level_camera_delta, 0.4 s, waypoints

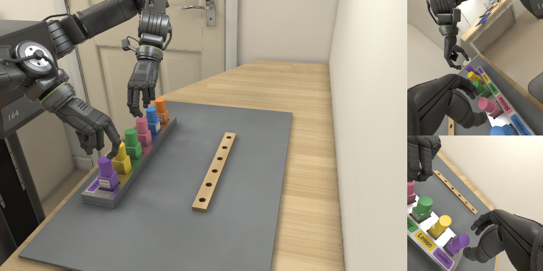R -217 371 584, 0 100 0, 98 0 -19, 35, tips 13 16 104, 20 65 106, 5 63 105, -9 35 50, -19 34 45. L -163 370 772, 0 100 0, 24 0 97, 35, tips 12 -16 104, 20 -63 105, 5 -63 105, -8 -34 49, -18 -34 45. Base. Camera 499, -1 51 86, 100 3 0

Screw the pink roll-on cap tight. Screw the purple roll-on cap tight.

R475463435500452500502t500499500i500499500m501501500r500499504l500499504 L522459595500448500502t500501500i500499500m500499500r500500504l500501503 B500500500
